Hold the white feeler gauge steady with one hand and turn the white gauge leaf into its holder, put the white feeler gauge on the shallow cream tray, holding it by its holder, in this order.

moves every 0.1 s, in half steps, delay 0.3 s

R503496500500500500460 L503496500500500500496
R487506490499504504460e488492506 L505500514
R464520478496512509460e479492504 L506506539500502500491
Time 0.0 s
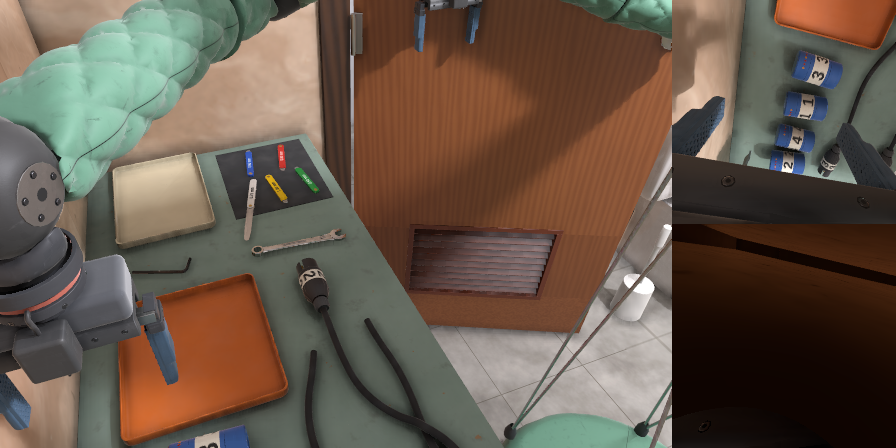C539 R555596514500600500594500533110e674577490 L446594308500600500594500533110e478537428

R439536465494520515460e465510484 L507514568500504500500
R422544454492526521460e452534457 L508520590500506500494
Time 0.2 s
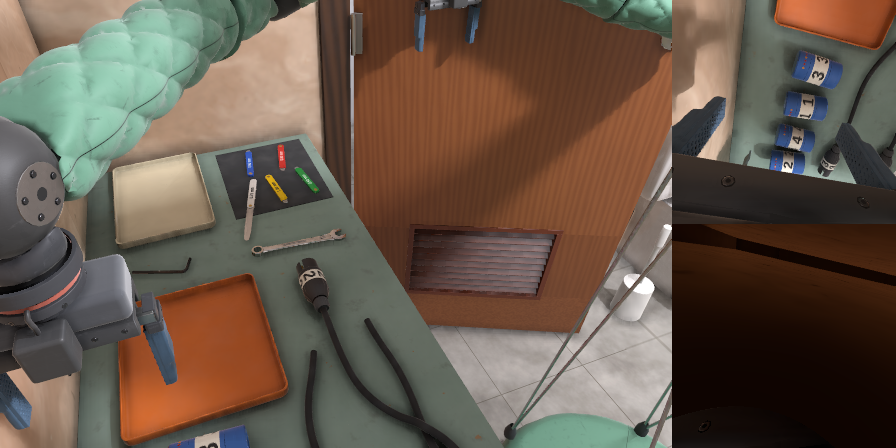C539 R553597513498600500595502531076e674577491 L446594310500600500594500533099e479537429

R411550442493528527460e449548437 L508524603500506500500
R412548437493528530464e456552432 L508524606500506500493
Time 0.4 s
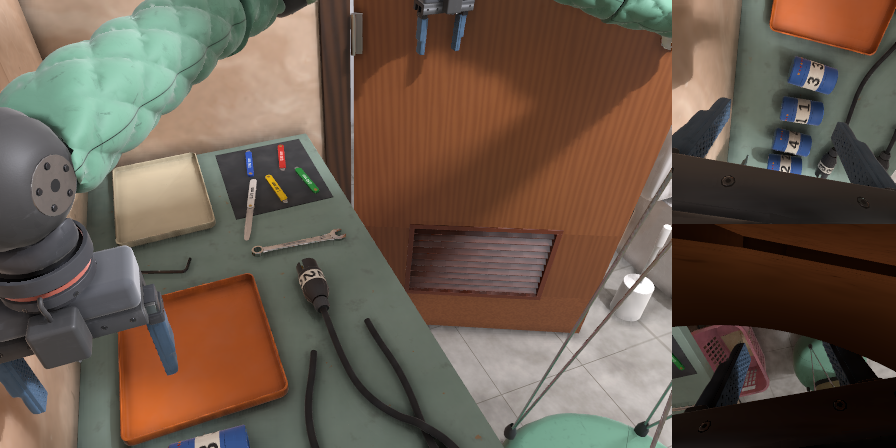C539 R548600511495600498596506526057e672577490 L446595316500600500595500532099e483537434

R417546431495526531500 L508522606502506501500
R422544424495524534500 L510524607502506501493
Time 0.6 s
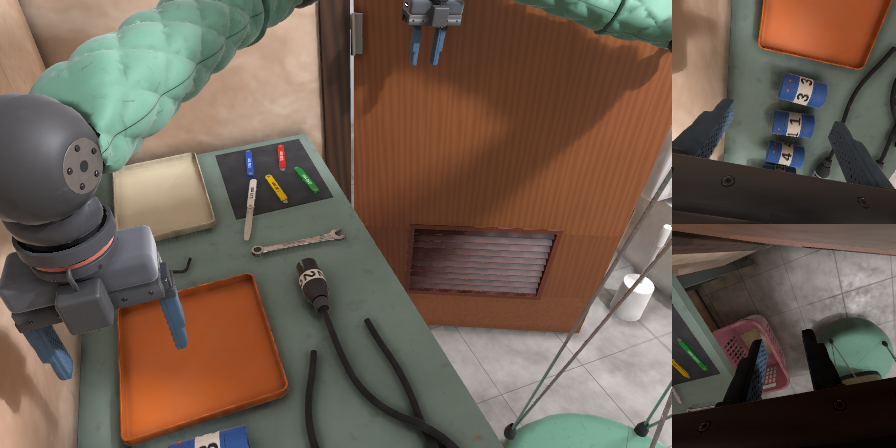C539 R539606505486599495598515516018e667582484 L447598327500600500595500530093e491536442

R428540419495520536500 L510524607500506500500
R436536415497516538500 L510524607500506500494
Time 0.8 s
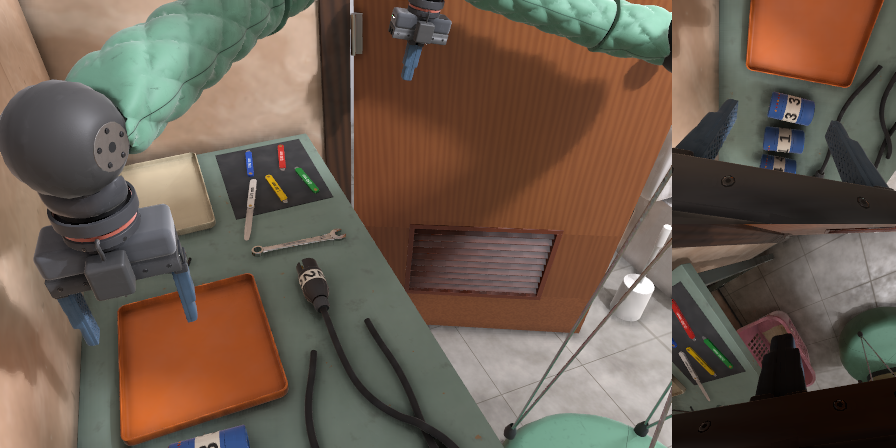C539 R530611499475597495597525506000e664588476 L447601337500600500596500528086e498534450

R448528412500514537500 L510524607500506500500e588488556
R456522405503510540500 L509526609500506500493
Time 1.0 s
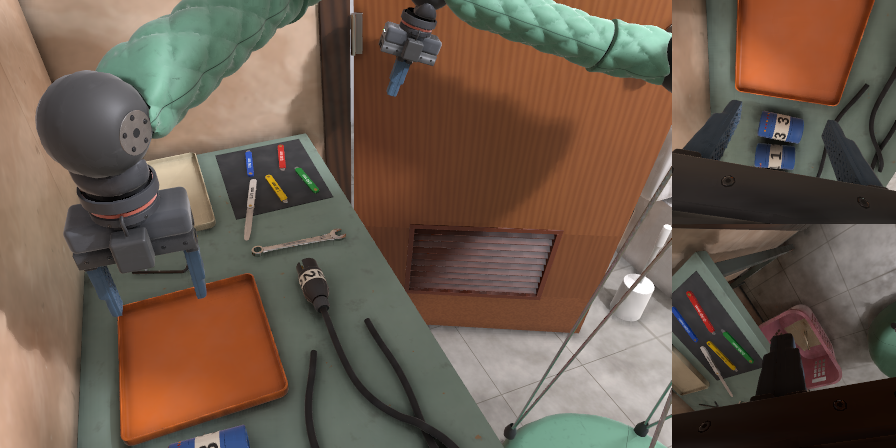C539 R522616490463593495593537499000e663594468 L448604349500600500597500526079e507532457

R470514400505504541500e529550417 L509526609500506500500
R482506400506500542500e539544424 L508524603502506501494
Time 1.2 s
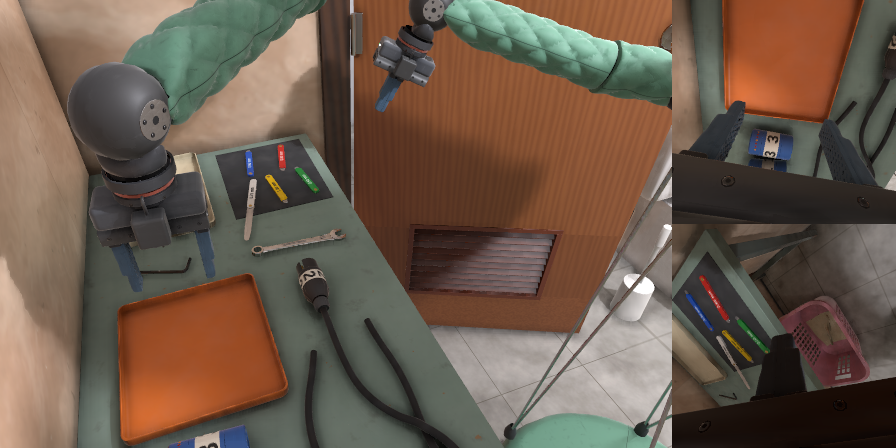C539 R515620479449586498586551493000e664600459 L449607363500600500597500523066e516530463

R494496398507496540500 L508526606502506501500
R502488397509492539500 L508528606500506500500
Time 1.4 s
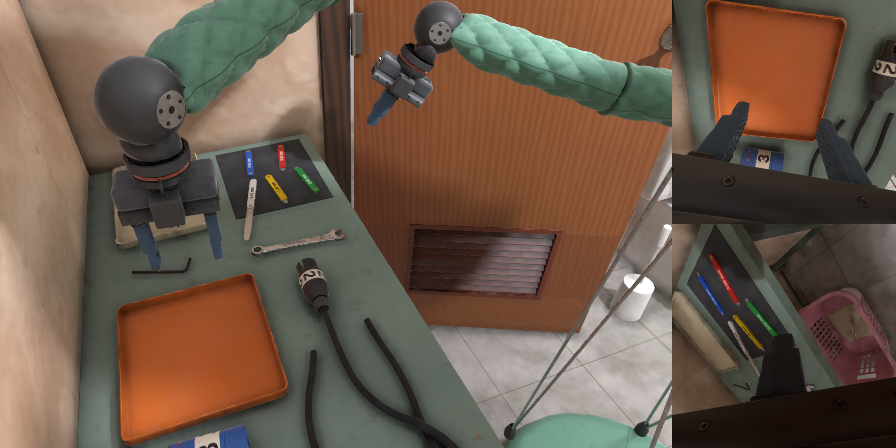C539 R512621469437578499578563493000e667605450 L449610374500600500598500521060e524529468

R511482398510490537500 L508526606500506500500
R518478396510488537500e557522450 L508526606500506500500
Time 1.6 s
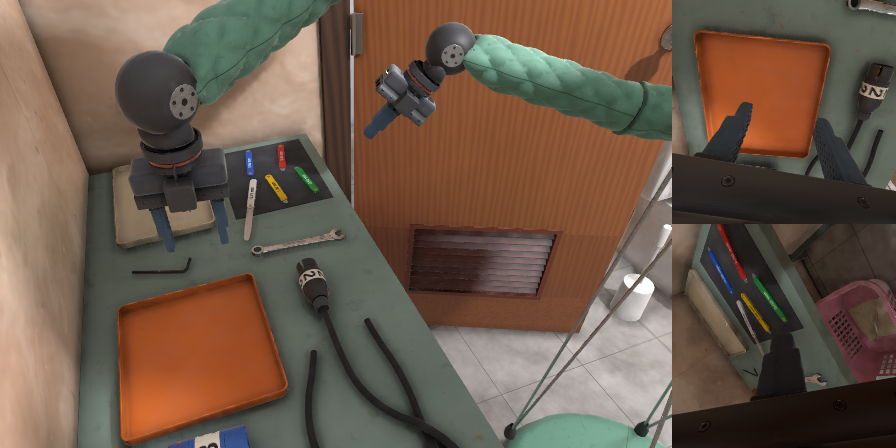C539 R511621461429571500570571495000e672610442 L450613383500600500598500520060e532527472

R522470394510484537500 L508528606500508500500
R524464394509482534500 L507530608
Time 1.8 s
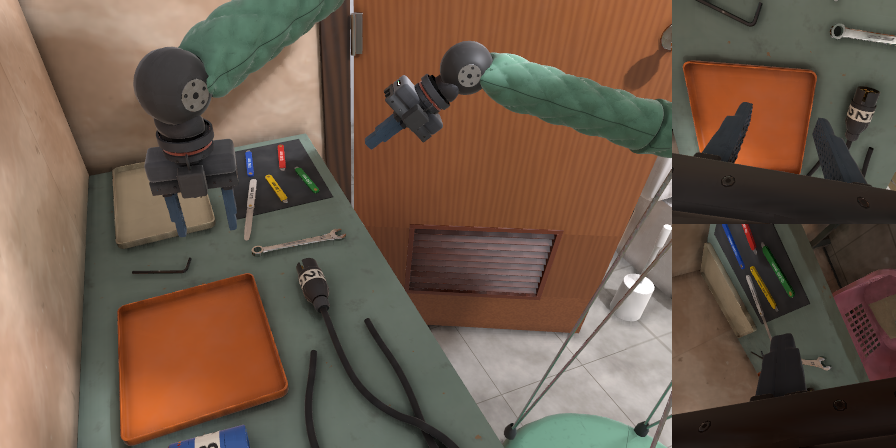C539 R512620451421561500561579500000e678613434 L450616394500600500598500518060e539525475

R522458394508480533500 L508530606502506501500
R520454393507480535500e540498507 L507530605502506501500
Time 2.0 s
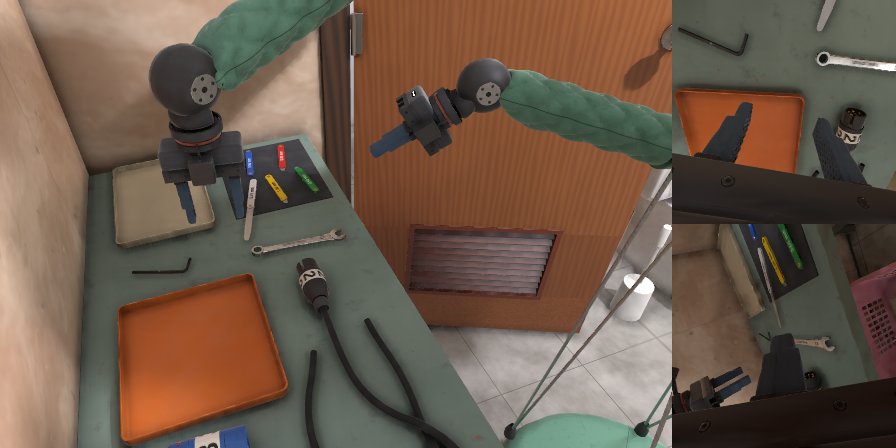C539 R515616437412547496547588507000e685615430 L451620407500600499599500514060e546524477

R516448388503478532500 L510530604500508500500
R512446387501476533500 L507532605500506500500
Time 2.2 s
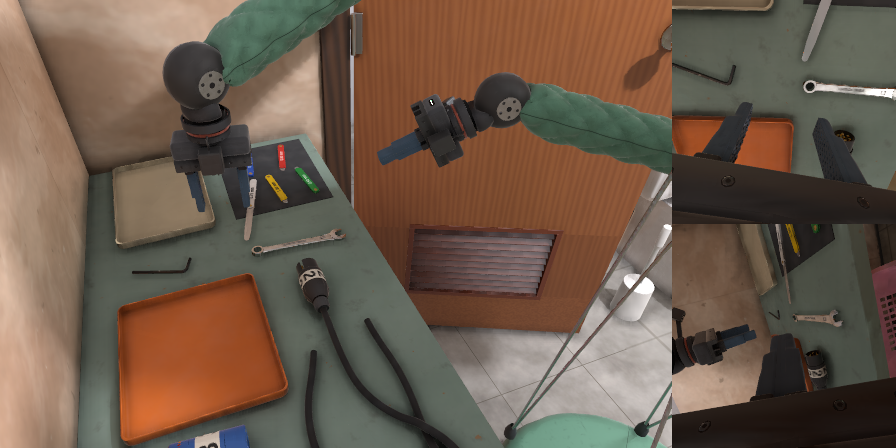C539 R517613429409540493539591511000e690616427 L451622416500600500599500513060e551523479

R500442393496476529500 L508530596502506501500
R490446400494476525500 L507528585502504501500
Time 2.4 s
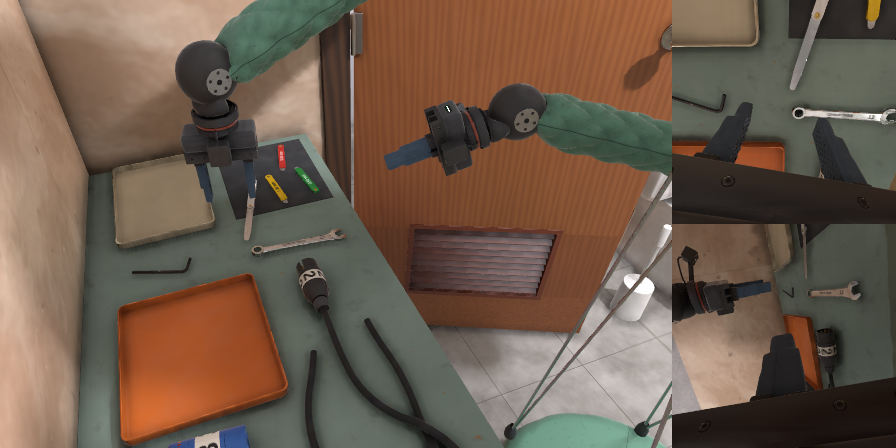C539 R518608418405529487527595515000e694616427 L452626427500600499599500511060e556523480

R482452417490480520500 L507522568502504501500
R482466437489484514500 L505518551500504500500
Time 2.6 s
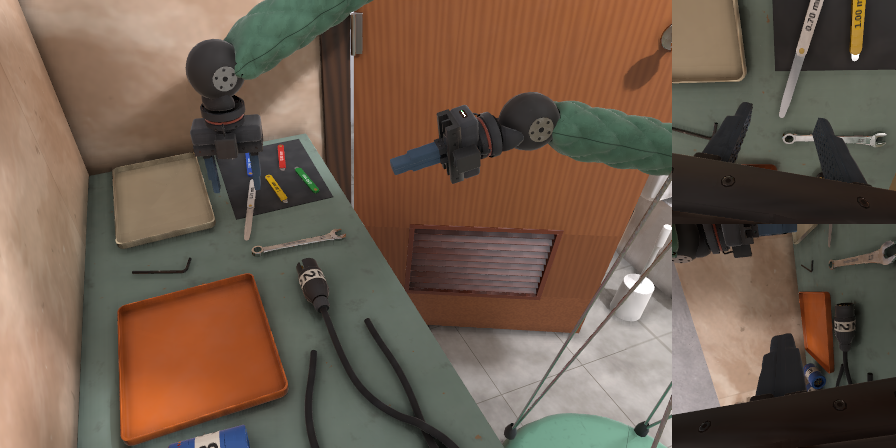C539 R519603407404519479516597516000e694616429 L452629437500600499600500509060e559523480

R487478463494490508500 L505510531
R496488482
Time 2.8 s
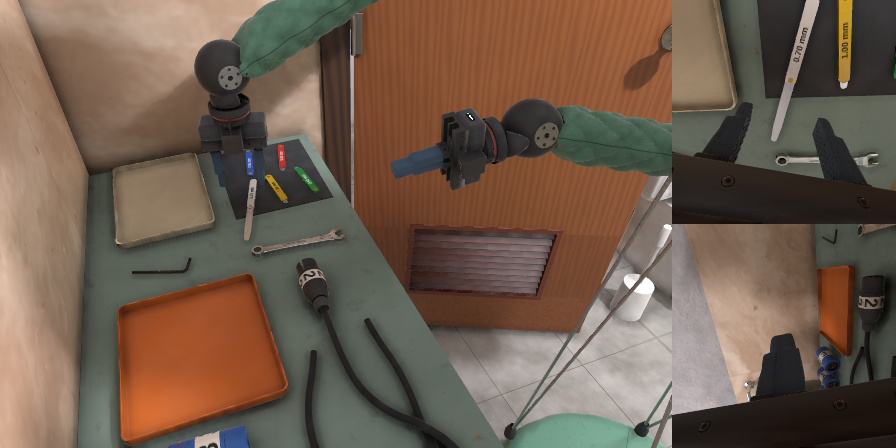C539 R517598398405511471507599514000e691615433 L453632445500600500600500507060e562524480

hold
hold
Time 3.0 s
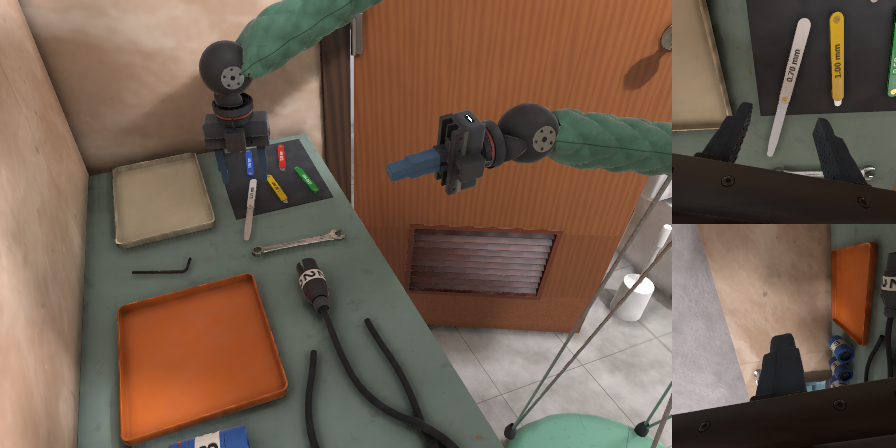C539 R515596394406507468504599511000e688614435 L453634449500600499600500506060e563524480

hold
R503498500
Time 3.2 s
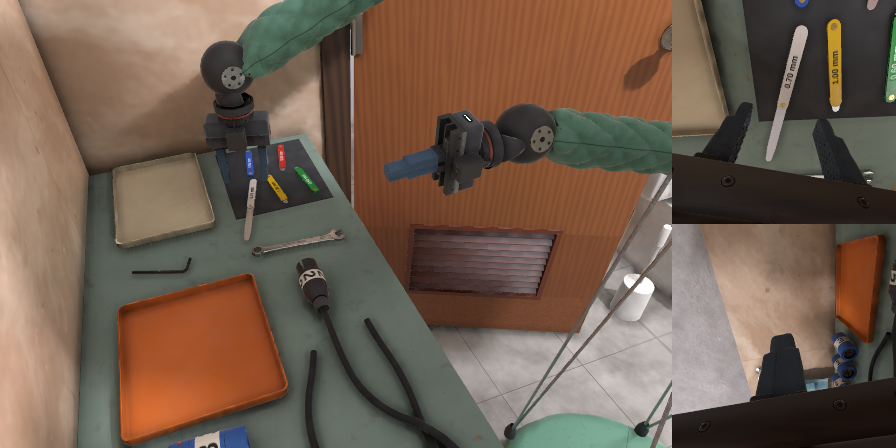C539 R515595393406507467504599511000e688614436 L453634449500600499600500506060e563524480

hold
R504496498 L502494497
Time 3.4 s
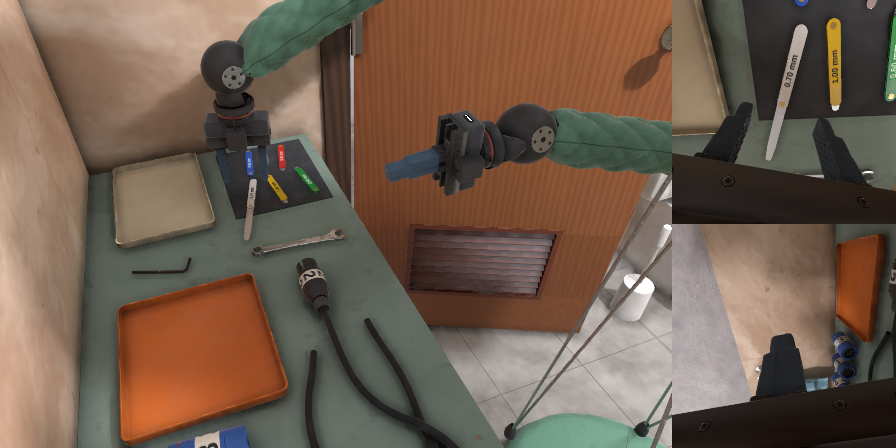C539 R515595393406507467504599511000e688613436 L453634449500600500600500506060e563524481

hold
hold
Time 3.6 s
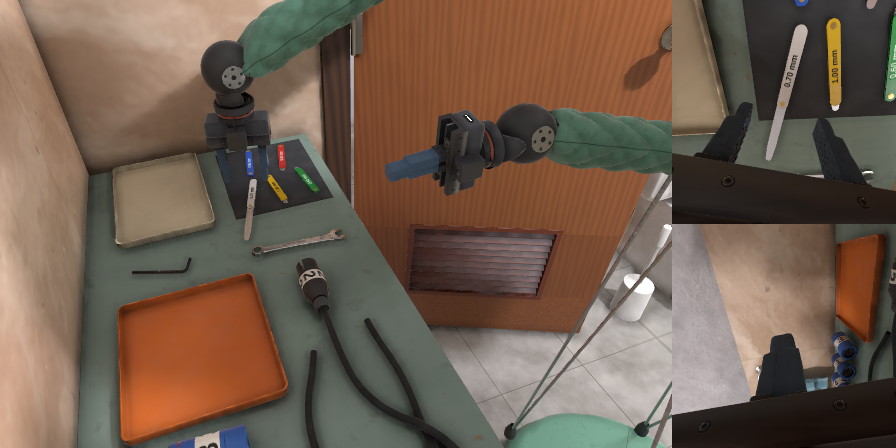C539 R515595394406507467504599511000e688613436 L453634449500600500600500506060e563524480

hold
L503516510502500501465
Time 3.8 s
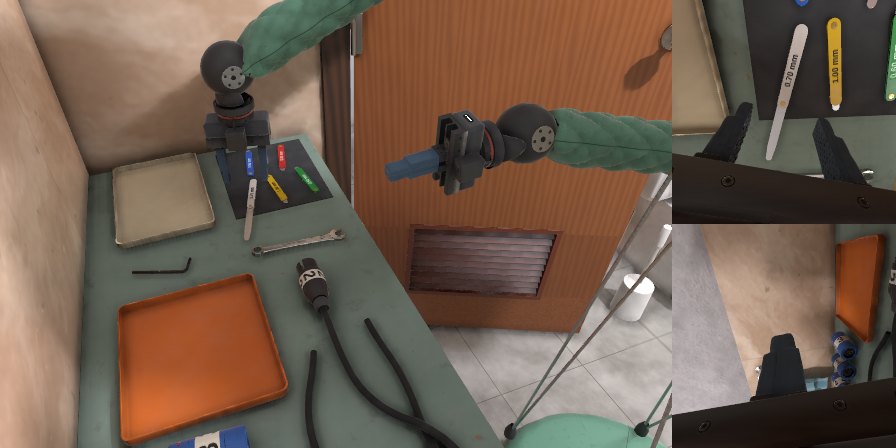C539 R515595393406507467504599511000e688613436 L453634448500600500600500506060e563524481

L502536517
L502552517
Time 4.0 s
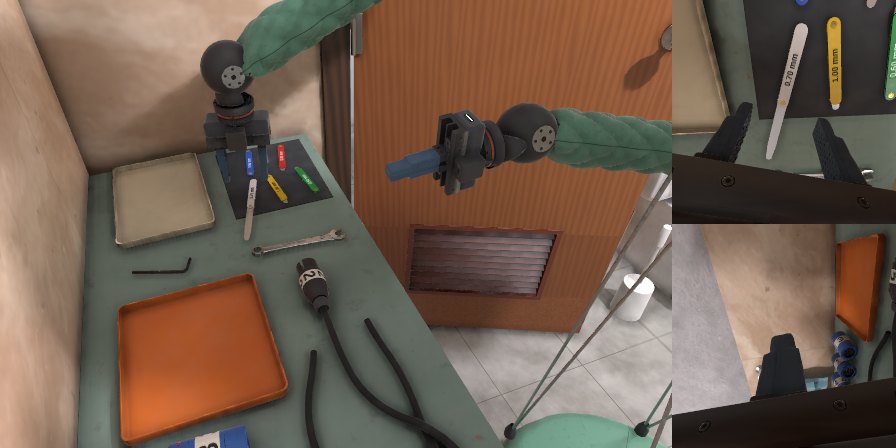C539 R515595393406507467504599511000e688613436 L453633448500600500600500506060e563524481

L502552511
L502542507500500500500
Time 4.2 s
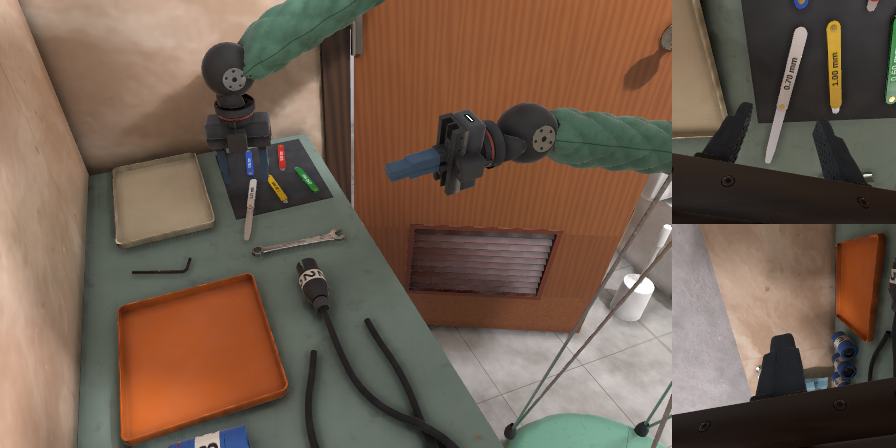C539 R515595393406507467504599511000e688613436 L453639451500600500600500506032e563526480

L502530501
L501520498
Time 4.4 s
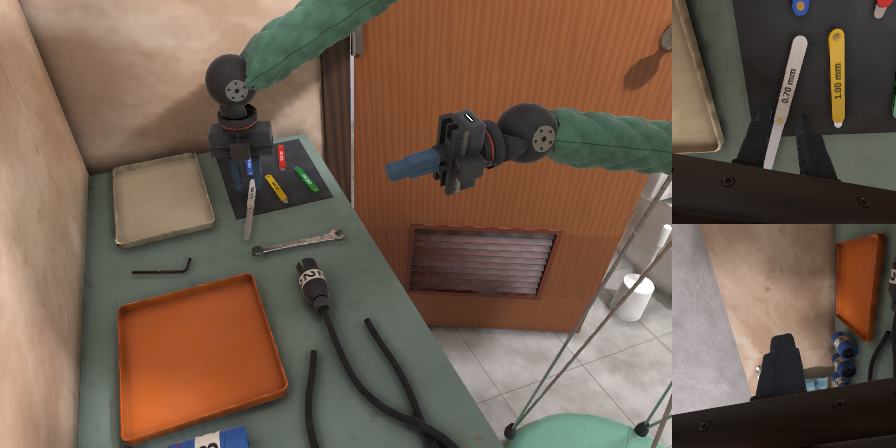C539 R515595393406507467504599511000e688613436 L453643452500600500600500506025e562529479

L503514500
hold
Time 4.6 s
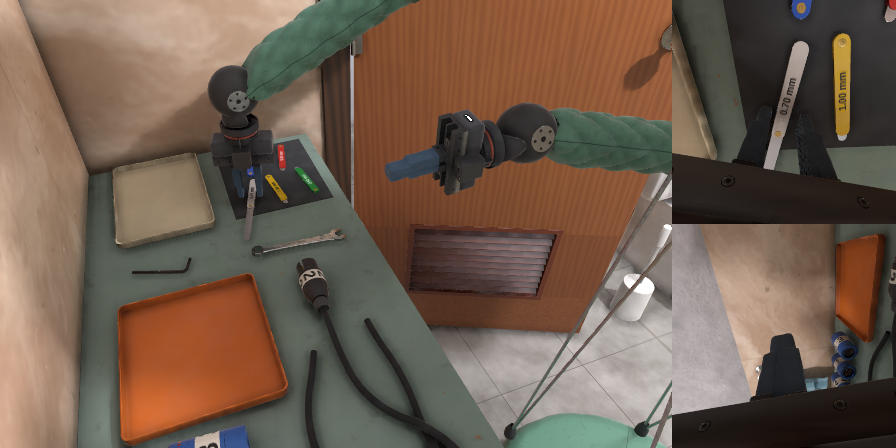C539 R515595393406507467504599511000e688613436 L453648452500600500600500506025e561531478

hold
hold
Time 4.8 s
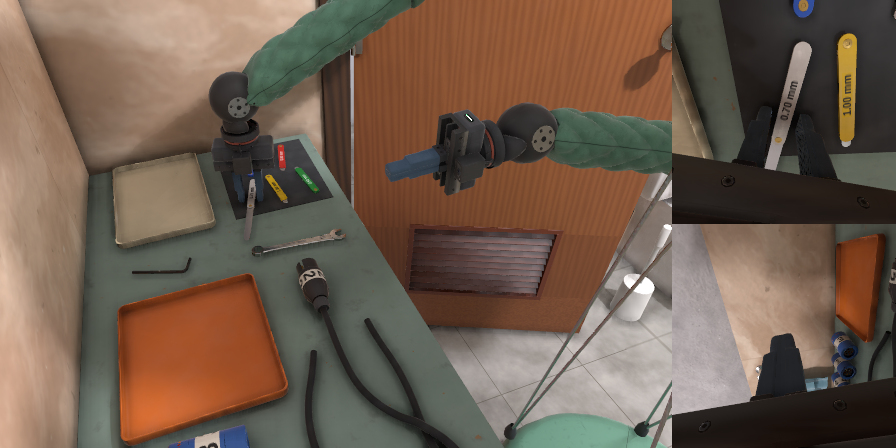C539 R515595393406507467504599511000e688613436 L453649452500600500600500506025e561532477

L501494498500500500497
L501490498
hold
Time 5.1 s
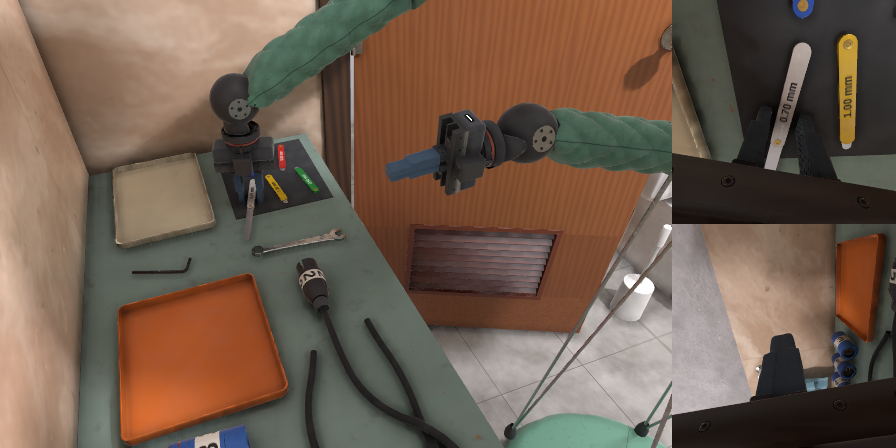C539 R515595393406507467504599511000e688613436 L453649452500600500600500506025e561532477

hold
hold
